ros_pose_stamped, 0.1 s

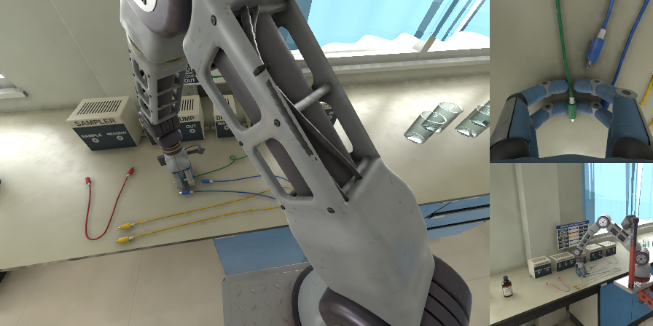R 720 321 -2, -8 -6 -99, -98 -18 9, 7, tips 18 -12 131, 18 11 131, -18 14 131, -18 -13 129. Base. Head -9 49. Camera 303 178 538, 65 -10 -75, -15 -99 0
pose: {position: {x: 0.7196, y: 0.3208, z: -0.0022}, orientation: {x: 0.767, y: -0.640, z: -0.009, w: 0.050}}
gripper: {position: 0.0070}
thumb: {thumb_x: 0.0181, thumb_y: -0.0117, thumb_z: 0.1306}
index: {index_x: 0.0184, index_y: 0.0113, index_z: 0.1307}
middle: {middle_x: -0.0184, middle_y: 0.0140, middle_z: 0.1308}
ring: {ring_x: -0.0184, ring_y: -0.0126, ring_z: 0.1290}
base: {forward: 0.0000, left: 0.0000, turn_left: 0.000}
head: {pan: -0.151, tilt: 0.850}

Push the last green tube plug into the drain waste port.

pose: {position: {x: 0.7183, y: 0.3201, z: -0.0058}, orientation: {x: 0.767, y: -0.639, z: -0.009, w: 0.053}}
gripper: {position: 0.0000}
thumb: {thumb_x: 0.0181, thumb_y: -0.0091, thumb_z: 0.1306}
index: {index_x: 0.0184, index_y: 0.0062, index_z: 0.1307}
middle: {middle_x: -0.0184, middle_y: 0.0135, middle_z: 0.1307}
ring: {ring_x: -0.0184, ring_y: -0.0145, ring_z: 0.1303}
